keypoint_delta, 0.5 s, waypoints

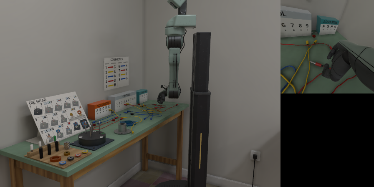R 186 538 2458, -33 94 -8, -24 0 97, 11, tips 22 35 129, 23 77 131, 8 53 89, -13 49 79. Base. Camera 586, 0 18 98, 100 0 0

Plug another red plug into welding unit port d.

R472549492501500496499500504t500500500i500500500m500500500r500500500 B500500500
